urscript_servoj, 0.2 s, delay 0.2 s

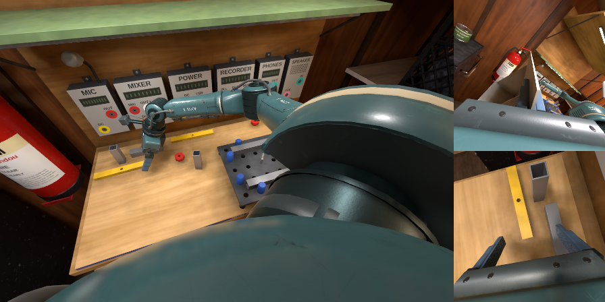R joints 66 40 -81 74 -92 52 -32, 586 -176 51, 26 41 -87, 86 -50 2, 104. L joints 49 124 -77 88 26 83 99, 293 539 409, 70 -71 -1, -62 -62 48, 3. Torso joints 464. Base. Head -49 48. Camera 81 -59 550, 44 -50 -74, -75 -66 0
servoj([1.1459, 0.6926, -1.4113, 1.2906, -1.6033, 0.9157, -0.5539]) # right
rq_move(14) # right
servoj([0.8597, 2.1660, -1.3423, 1.5306, 0.4499, 1.4573, 1.7240]) # left
rq_move(248) # left
set_torso([0.464])
set_base([0.000, 0.000, 0.0000])
set_head([-0.8495, 0.8403])

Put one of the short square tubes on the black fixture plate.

servoj([1.1241, 0.7749, -1.4133, 1.3838, -1.6044, 0.9105, -0.5368]) # right
rq_move(15) # right
servoj([0.8644, 2.1641, -1.3471, 1.5328, 0.4595, 1.4591, 1.7236]) # left
rq_move(254) # left
set_base([0.000, 0.000, -0.0002])
